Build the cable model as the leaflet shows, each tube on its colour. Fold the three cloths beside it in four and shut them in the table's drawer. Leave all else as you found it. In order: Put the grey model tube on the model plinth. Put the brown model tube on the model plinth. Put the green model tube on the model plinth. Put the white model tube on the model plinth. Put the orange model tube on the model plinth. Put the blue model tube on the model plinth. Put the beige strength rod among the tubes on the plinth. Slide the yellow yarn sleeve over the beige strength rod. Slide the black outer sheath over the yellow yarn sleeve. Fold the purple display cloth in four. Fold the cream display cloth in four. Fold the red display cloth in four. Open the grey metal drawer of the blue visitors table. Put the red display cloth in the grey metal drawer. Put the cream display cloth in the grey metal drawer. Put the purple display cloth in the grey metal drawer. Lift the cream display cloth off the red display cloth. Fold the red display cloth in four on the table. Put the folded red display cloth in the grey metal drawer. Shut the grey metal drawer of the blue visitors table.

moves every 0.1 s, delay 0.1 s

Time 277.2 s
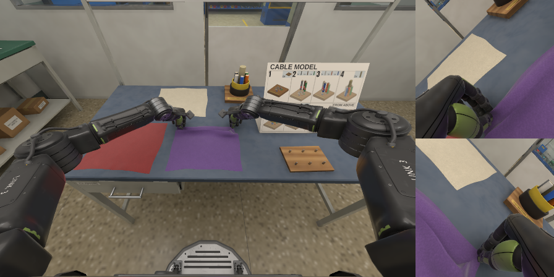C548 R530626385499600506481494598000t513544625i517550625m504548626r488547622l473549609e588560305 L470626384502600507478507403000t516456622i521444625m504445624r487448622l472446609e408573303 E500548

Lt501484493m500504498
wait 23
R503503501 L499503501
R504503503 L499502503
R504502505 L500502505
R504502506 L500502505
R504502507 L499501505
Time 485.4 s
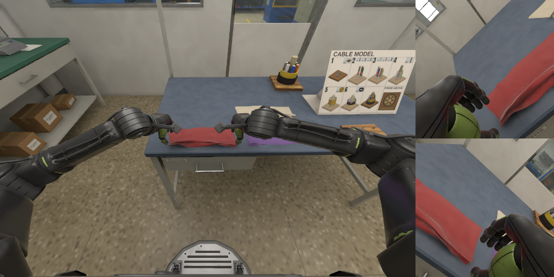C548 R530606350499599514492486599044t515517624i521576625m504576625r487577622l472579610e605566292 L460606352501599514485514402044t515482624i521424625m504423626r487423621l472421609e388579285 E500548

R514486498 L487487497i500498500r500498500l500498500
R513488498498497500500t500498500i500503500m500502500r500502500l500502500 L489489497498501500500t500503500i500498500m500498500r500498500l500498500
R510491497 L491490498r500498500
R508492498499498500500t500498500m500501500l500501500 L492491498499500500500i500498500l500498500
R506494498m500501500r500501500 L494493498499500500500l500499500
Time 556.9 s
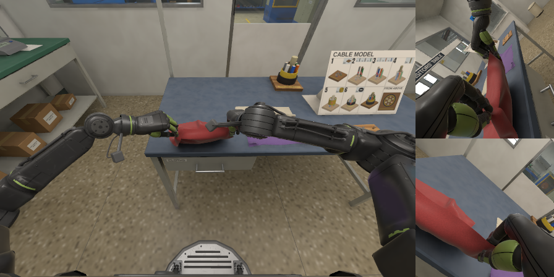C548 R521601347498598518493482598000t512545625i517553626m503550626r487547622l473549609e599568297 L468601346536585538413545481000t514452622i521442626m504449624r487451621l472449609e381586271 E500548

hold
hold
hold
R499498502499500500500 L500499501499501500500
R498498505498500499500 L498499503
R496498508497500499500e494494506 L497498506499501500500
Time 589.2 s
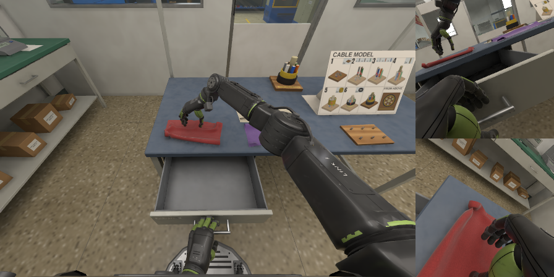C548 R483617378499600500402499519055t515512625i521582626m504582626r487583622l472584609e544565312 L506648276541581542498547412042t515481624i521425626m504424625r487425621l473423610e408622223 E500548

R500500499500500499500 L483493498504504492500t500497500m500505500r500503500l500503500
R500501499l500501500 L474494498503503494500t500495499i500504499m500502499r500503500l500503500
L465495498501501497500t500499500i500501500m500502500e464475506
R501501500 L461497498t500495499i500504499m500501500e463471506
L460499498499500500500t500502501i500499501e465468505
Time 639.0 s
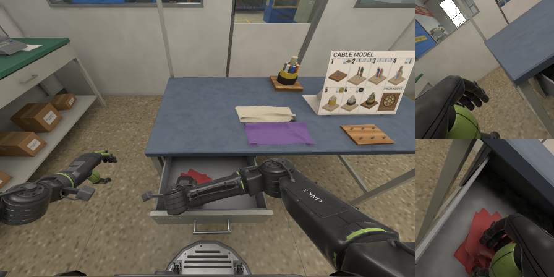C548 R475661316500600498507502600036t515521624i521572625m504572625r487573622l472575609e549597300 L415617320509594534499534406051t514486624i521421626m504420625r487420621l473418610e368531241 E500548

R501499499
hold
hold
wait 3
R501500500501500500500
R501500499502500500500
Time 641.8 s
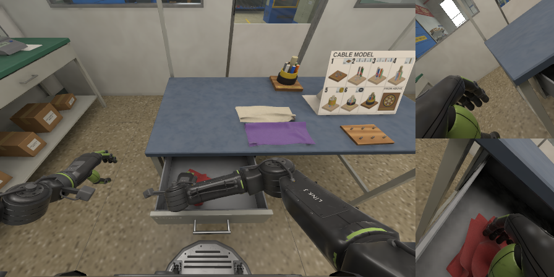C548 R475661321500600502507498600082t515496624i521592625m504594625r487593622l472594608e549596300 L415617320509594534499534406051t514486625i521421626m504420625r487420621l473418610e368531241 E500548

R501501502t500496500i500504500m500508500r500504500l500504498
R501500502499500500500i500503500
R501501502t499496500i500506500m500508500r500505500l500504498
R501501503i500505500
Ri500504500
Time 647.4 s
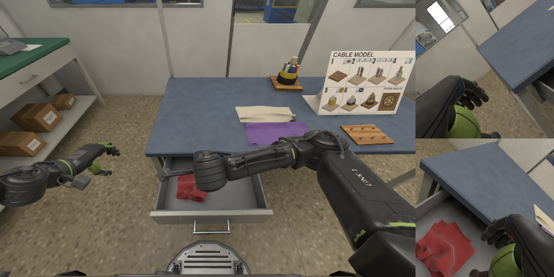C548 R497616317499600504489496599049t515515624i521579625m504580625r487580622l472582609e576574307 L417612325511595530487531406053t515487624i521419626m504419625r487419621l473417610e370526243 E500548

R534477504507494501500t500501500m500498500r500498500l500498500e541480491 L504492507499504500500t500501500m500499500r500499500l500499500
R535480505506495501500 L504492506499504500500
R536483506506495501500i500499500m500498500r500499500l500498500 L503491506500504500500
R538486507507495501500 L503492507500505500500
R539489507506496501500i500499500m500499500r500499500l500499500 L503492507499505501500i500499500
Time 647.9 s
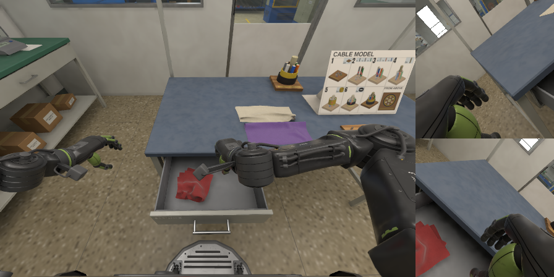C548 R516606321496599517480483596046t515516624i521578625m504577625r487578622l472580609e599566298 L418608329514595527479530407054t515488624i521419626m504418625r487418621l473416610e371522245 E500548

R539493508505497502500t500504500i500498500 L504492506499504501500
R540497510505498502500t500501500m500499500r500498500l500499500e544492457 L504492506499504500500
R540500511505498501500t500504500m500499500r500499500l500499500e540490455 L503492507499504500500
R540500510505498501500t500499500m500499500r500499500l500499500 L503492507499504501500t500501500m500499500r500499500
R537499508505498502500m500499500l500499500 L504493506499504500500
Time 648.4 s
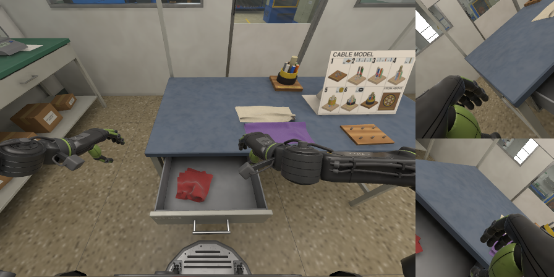C548 R536604326493596526475473593042t515519624i521576625m504576625r488577622l472579609e621562274 L420605333515596524472527408055t515488625i521418626m504418625r487418621l473416610e374518249 E500548

R533499507505499502500t500499500 L503493505499504500500
R527500506504499501500 L502494504500503500500
R522500506503499501500r500499500l500499500 L501495504500503500500
R517500504502499501500 L501497503
R513499503 L501497502
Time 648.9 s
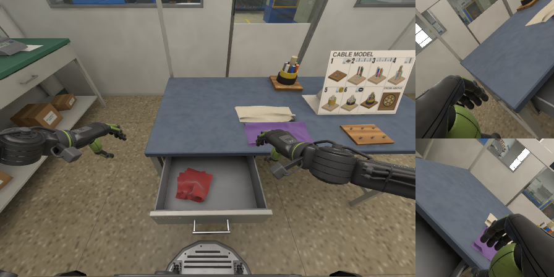C548 R550605330490594532474467591043t515518624i521576625m504576625r488576622l472578609e629559257 L421602335516596522466526410056t515488625i521418626m504418625r487417621l473416610e375516251 E500548

R508499502501500500500 L501498501500501500500
hold
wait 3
L500499499
R499500499
L499499500
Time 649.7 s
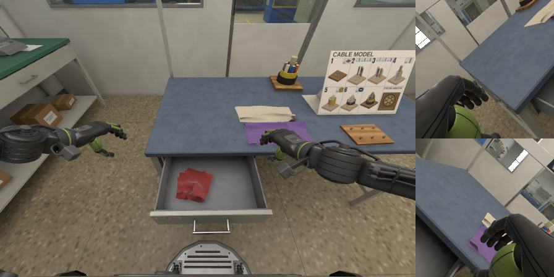C548 R552604330490594533474466590043t515518624i521576625m504576625r488576622l472578609e630559255 L421602336516596522466526410056t515488625i521418626m504418625r487417621l473416610e375516252 E500548

hold
R500499500
hold
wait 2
L499499501501500501500
L497497503502499501500
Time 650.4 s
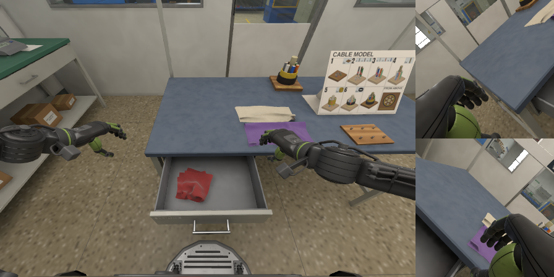C548 R551605330490594533474466590043t515518624i521576625m504576625r488576622l472578609e630559256 L421602336516596522465526410056t515488625i521418626m504418625r487417621l473416610e375516251 E500548

L494495505504499502500
L491493507505499502500
L489492509506499503500
L487492511507498504500e493512492
L485491512508497505500e491516490
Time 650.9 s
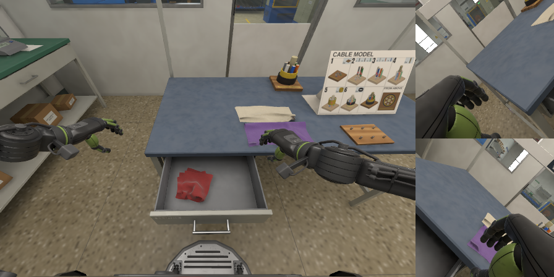C548 R551605330490594533474466590043t515518624i521576625m504576625r488576622l472578609e630559256 L417599340512595529466532411056t515488625i521418626m504418625r487417621l473416610e374518250 E500548

L482490512509497505500
L480490513509497506500e492518491
L479491513509497507500e492520491
L478491513508496508500e492521491
L476492512507495508500e492525491
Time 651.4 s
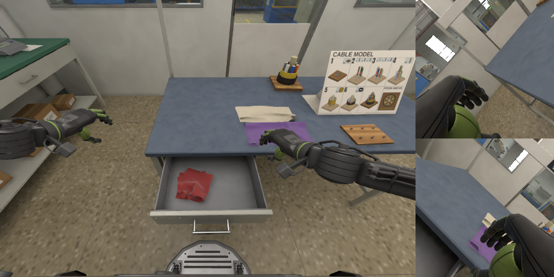C548 R551604330490594533474466590043t515518624i521576625m504576625r488576622l472578609e630559256 L405594348499589546467543416056t515488625i521418626m504418625r487417621l473416610e368529244 E500548

L476494511506496509500e492527491
L478497510505497509500e493529493
L480499510504497509500e494531495
L482501509502497510500e496531499
L486503509500499510500e497533501
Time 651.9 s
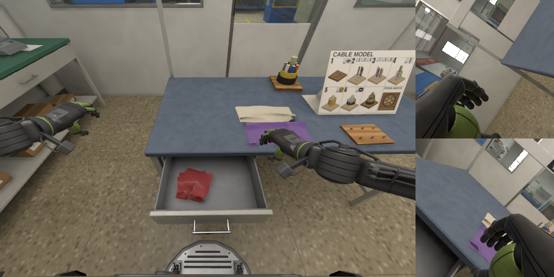C548 R551604330490594533474466590043t515518624i521576625m504576625r488576622l472578609e630559256 L392592354482583553466545418056t515488625i521418626m504418625r487417621l473416610e365545241 E500548

L491506509499501509500
L495508509498503509500e500534506
L499509509497505508500
L505508511496507508500
L511512511495509507500
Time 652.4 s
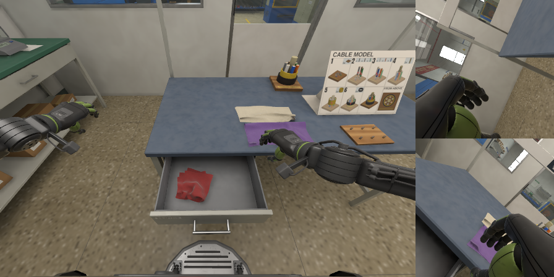C548 R551605330490594533474466590043t515518624i521576625m504576625r488576622l472578609e630559256 L389596359472581551456536418056t515488625i521418626m504418625r487417621l473416610e366563245 E500548

L516512512495511506500e508532518
L521513513494513505500e511532522
L528514514492516503500e514530528
L536515514490519502500e517526534
L545517513488522500500e521523539
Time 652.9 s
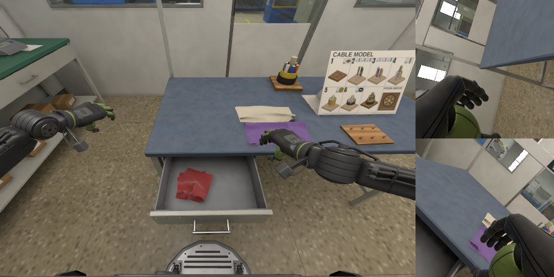C548 R551605330491594533474466590043t515518624i521576625m504576625r488576622l472578609e630559256 L400604366477585547434522428056t515489625i521418626m504418625r487417621l473416610e373579259 E500548

L551515510486523498500
L552511506485523497500
L550506501484523496500
L547501497485522497500e525498539
L544496494486521498500e524493535
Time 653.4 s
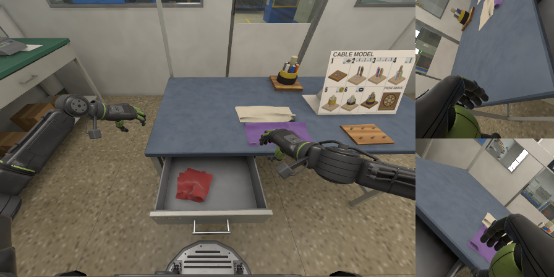C548 R551605330491594533474466590043t515518624i521576625m504576625r488576622l472578609e630559255 L428611369497596528409509459056t515489625i521418626m504418625r487417621l473416610e386584281 E500548

L539491492488520498500e523491532
L534488492490519498500e522490528
L529487491491517499500e520489525
L525487491492516500500e519489521
L520487492494514500500e517490518
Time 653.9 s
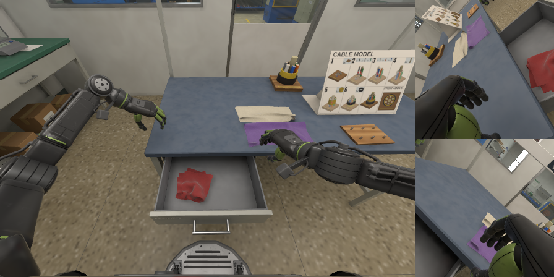C548 R551605330490594533474466590043t515518624i521576625m504576625r488576622l472578609e630559255 L447606364505600507400506492056t515489625i521418626m504418625r487417621l473416610e398578295 E500548

L515488494496511500500e514491514
L511491495497508500500e510493510
L507493496498505500500
L503496497499503500500
hold
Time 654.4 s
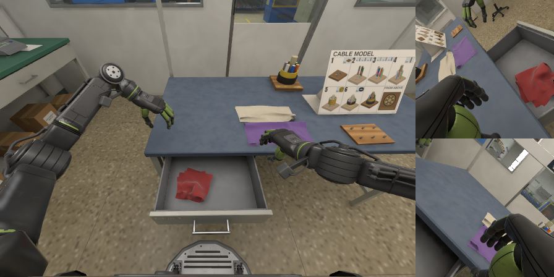C548 R551604330490594533474466590043t515518624i521576625m504576625r488576622l472578609e630559255 L454602361505600500400505508056t515489625i521418626m504418625r487417621l473416610e402575299 E500548

hold
hold
B501497500
B502492501
B503485501
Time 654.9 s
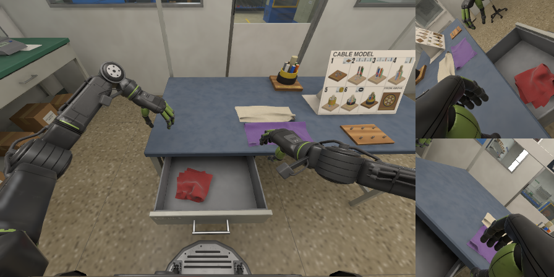C548 R552604330491594533474466590043t515518624i521576625m504576625r488576622l472578609e630559255 L454602361505600500401505509056t515489625i521418626m504418625r487417621l473416610e403575300 E500548

B505477502
B507470502
B508464503
B510459503
B511453504
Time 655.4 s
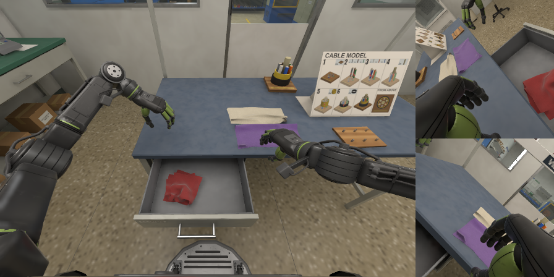C548 R552604330491594533474466590043t515518624i521576625m504576625r488576622l472578609e630559255 L454602361505600500401505509056t515489625i521418626m504418625r487417621l473416610e403575300 E500548

B512448505
B513444505
B514440505
B515437505
B516434505
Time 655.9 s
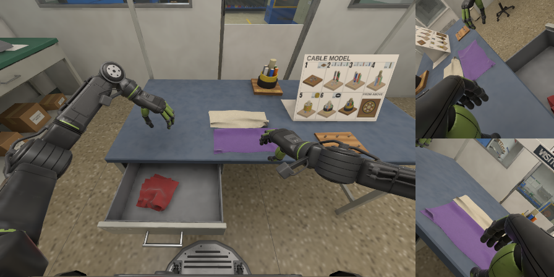C548 R551604330491594533474466590043t515518624i521576625m504576625r488576622l472578609e626559254 L454602361505600500401505509056t515489625i521418626m504418625r487417621l473416610e399575299 E500548

B516433505
B515433506
B516432506
B516433506
B516434505
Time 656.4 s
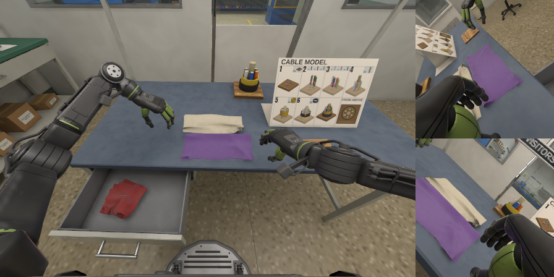C548 R551604330490594533474466590043t515518624i521576625m504576625r488576622l472578609e626559254 L454602361505600500401505509056t515489625i521418626m504418625r487417621l473416610e399575299 E500548

L500499500 B514437505
B514440505
B513443505
B512447504
B511451504
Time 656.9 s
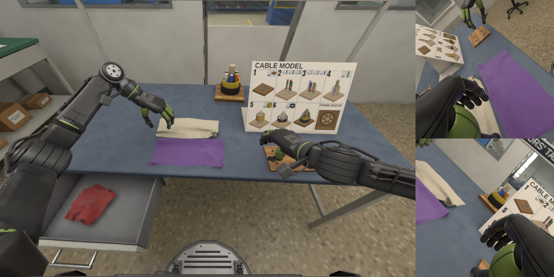C548 R551604330490594533474466590043t515518624i521576625m504576625r488576622l472578609e629559255 L454602361505600500401505509056t515489625i521418626m504418625r487417621l473416610e402575299 E500548

B510457504
B509463503
B507470502
B506476502
B504483502
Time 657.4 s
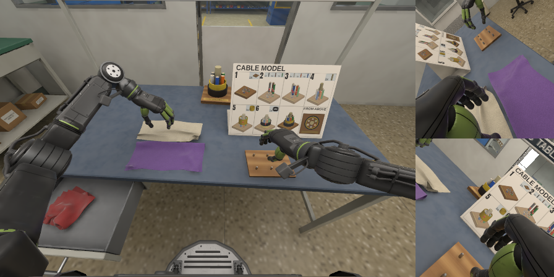C548 R551604330490594533474466590043t515518624i521576625m504576625r488576622l472578609e629559255 L453602361505600500400505509056t515489625i521418626m504418625r487417621l473416610e402575299 E500548

B502490501
hold
hold
hold
hold
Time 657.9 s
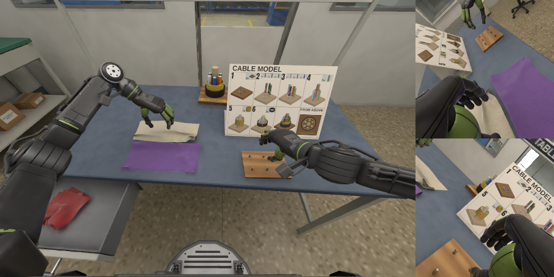C548 R551604330490594533474466590043t515518624i521576625m504576625r488576622l472578609e630559255 L454602361505600500401505509056t515489625i521418626m504418625r487417621l473416610e403575299 E500548

hold
hold
hold
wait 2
E512500
E537500
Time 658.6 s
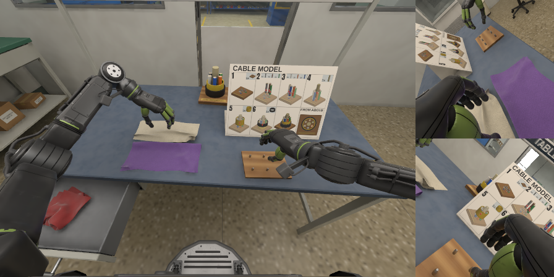C548 R552604330490594533474466590043t515518624i521576625m504576625r488576622l472578609e630558255 L454602361505600500401505509056t515489625i521418626m504418625r487417621l473416610e403575300 E500548

E564500
E580500
E574500
E549500
hold
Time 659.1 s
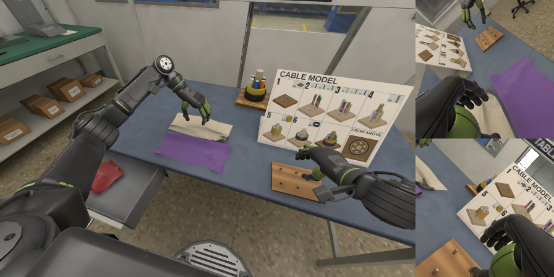C548 R581604308501594534505466594043t515518624i521576625m504576625r488576622l472578609e631558211 L499602368505600498409505540056t515489625i521418626m504418625r487417621l473416610e430575327 E519548

hold
hold
hold
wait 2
L500501500i500499500l500499500
L500504502t500501500m500499500r500499500l500498500
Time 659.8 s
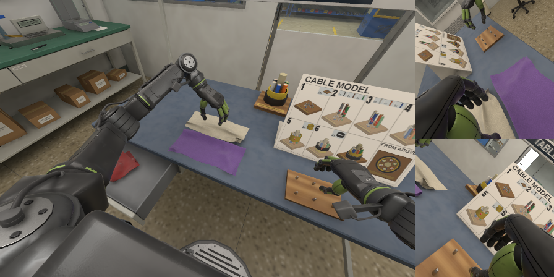C548 R585604303503594534510466594043t515518624i521576625m504576625r488576622l472578609e629558204 L506602368505600498411505545056t515489625i521418626m504418625r487417621l473416610e436575330 E522548

L501508504500499501500
L501510505t500502500i500498500m500498500r500498500l500498500
L502513506501499501500t500502500
L502515508501498501500t500503500i500497500m500498500r500497500l500499500
L502516508501498501500m500498500
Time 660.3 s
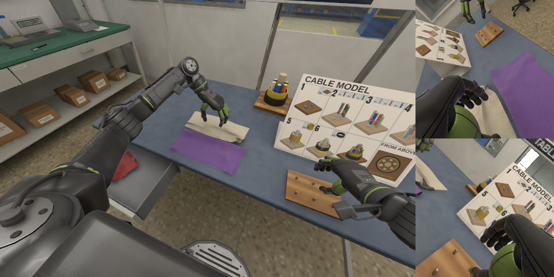C548 R585604303503594534510466594043t515518624i521576625m504576625r488576622l472578609e629559204 L507607371503600498410504544060t515490625i521416626m504416625r487416621l473412610e439576330 E522548

L502516508501499501500t500502500m500498500l500499500
L502516507501499501500
L502516506501499501500
L501516503
L500514501
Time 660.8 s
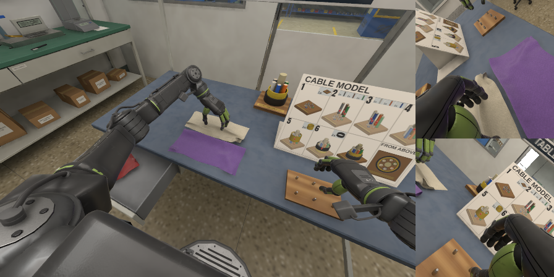C548 R585604303503594534510466594043t515518624i521576625m504576625r488576622l472578609e629558204 L508616375501600499409502542063t515492625i521414626m504414625r487414621l472411609e442578330 E522548

L499511501
L500509500
L500507500
L499504500
L499501500
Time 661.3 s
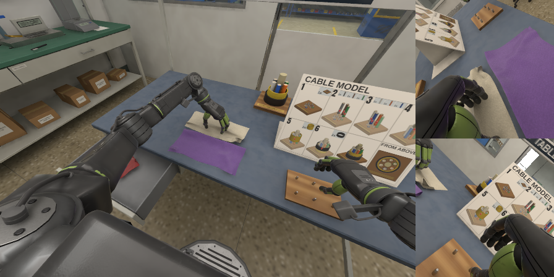C548 R585604303503594534510466594043t515518624i521576625m504576625r488576622l472578609e629558204 L509622376501600499409501542064t515492625i521414626m504414625r487414621l472411609e444580330 E522548

L499500499
hold
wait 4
L499500499
L499501499
L499501499
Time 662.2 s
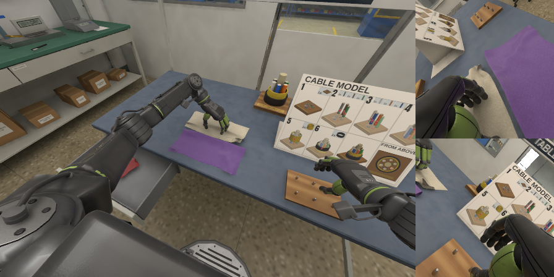C548 R585604303503594534510466594043t515518624i521576625m504576625r488576622l472578609e629558204 L509623376501600499409501542064t515492625i521414626m504414625r487414621l473411609e444580330 E522548

L499501500
hold
L500500499
L500500499
L499501499
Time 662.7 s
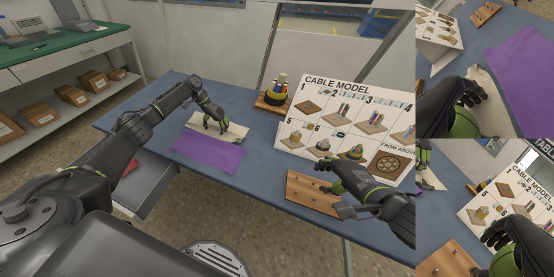C548 R585604303503594534510466594043t515518624i521576625m504576625r488576622l472578609e629558204 L509624376501600499409501542064t515492625i521414626m504414625r487414621l472411609e444581329 E522548

L499501499
hold
L499500499
L499501499
hold
L499502499i500499500
L499499499m501499500
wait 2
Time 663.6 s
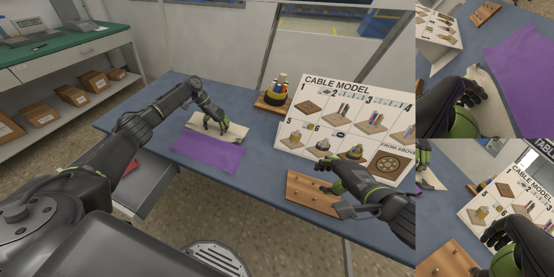C548 R585604303503594534510466594043t515518624i521576625m504576625r488576622l472578609e629559204 L509625376501600500409501542064t515493624i521413626m504413625r487414621l472411609e444581329 E522548

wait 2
Lm499500500
L500500500
L500501500
L499502499
hold
Lt500496500i500501500m500501500r500505500l500505500
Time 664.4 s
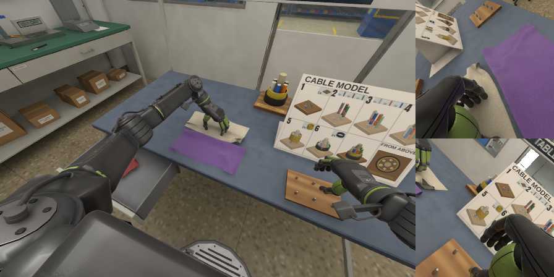C548 R585604303503594534510466594043t515518624i521576625m504576625r488576622l472578609e629559204 L509625376501600500409501542065t515493624i521413626m504413625r487414621l473411609e444581330 E522548

L498502500t501487500i500505500m500504500
L497502500t501478498i500510500m500506500
L497502500t501476497i499512499m500507499r500502500l500502499
L497503500t501479496i499513498m500509499r500506500l500505500
L497502500t501491498m500509499r500509500l500509500
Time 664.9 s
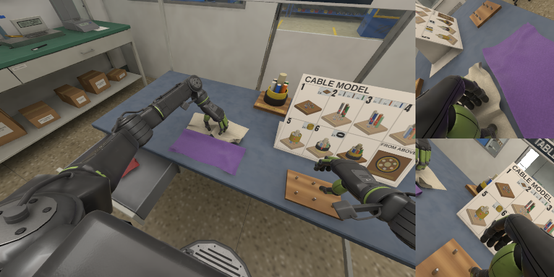C548 R585604303503594534510466594043t515518624i521576625m504576625r488576622l472578609e629559204 L508625376502600499409502542031t516469622i520424625m504421624r487420621l473418609e444581330 E522548

L497502500500500500500t500498500m500506500l500507500
L497501501t499508502i501499501m500501501r500502500l500501500
L496501501t499514503i501496501m500498501r500498500
L496502500500500500500t499515502i501495501m500497501r500497500l500497500
L497502500t500509502i500498501m500500501r501500500l500501500
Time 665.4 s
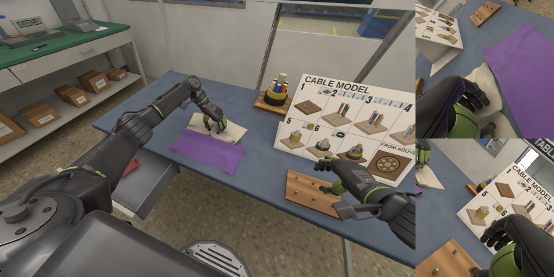C548 R585604303503594534510466594043t515518624i521576625m504576625r488576622l472578609e629559204 L507625377502600499409502542035t515475623i521426625m504425625r487424621l473422609e444581330 E522548

L497502500t500508501i500499501r500501500l500501500
L496503500t500499500i500501500m501500500r500505500l500505500
L496503501t501490498i500505499m500502499r500505500l500505500
L496503501t502481496i500509498m500504499
L496502500500500499500t502479495i499511498m500506499
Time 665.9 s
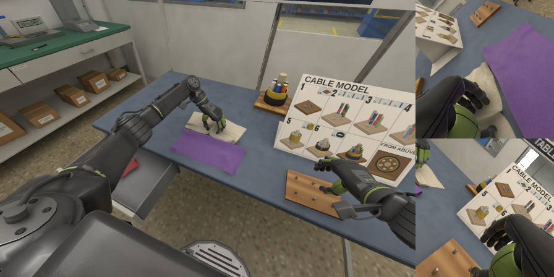C548 R585604303503594534510466594043t515518624i521576625m504576625r488576622l472578609e629559205 L507625377502600499409502542032t515474623i521428625m504426625r487429621l473427609e444581330 E522548

Lt501484495i499509498m500506499r500502500l500502500
Lt501492498i500506499r500504500l500503500
Lt500501501i500502500m500503500r500505500l500504500
Lt499506503i500499501m500501501l500504500
Lt499508503i500498501r500503500l500503500
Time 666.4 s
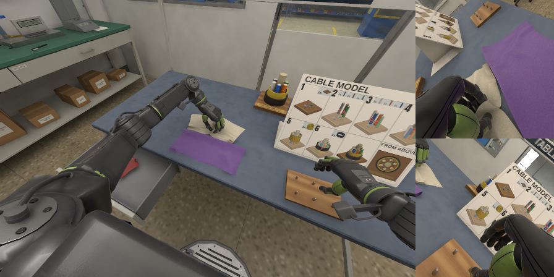C548 R585604303503594534510466594043t515518624i521576625m504576625r488576622l472578609e629559204 L506625377503600499409503542009t516458620i520437624m504433624r488434621l473432609e443581329 E522548

Lt499508503l500503500
Lt500506502i500498501r500502500
Lt500505502i500497501
Lt500504501m500500501
Lt500504501
Lt500504501
hold
